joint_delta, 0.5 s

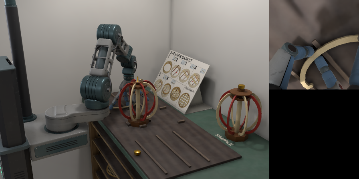R joints 16 -56 28 109 0 43 -51, 510 189 30, 0 0 -100, -1 100 0, 9, tips 0 -13 157, 120 0 142, 0 15 157, -120 0 142. Torso joints 571. Base. Camera -287 -1317 753, 45 82 -35, 87 -49 -2

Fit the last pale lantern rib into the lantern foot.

R499501478497500525500491t500505499i491500507m500494497r509500507 B500500500
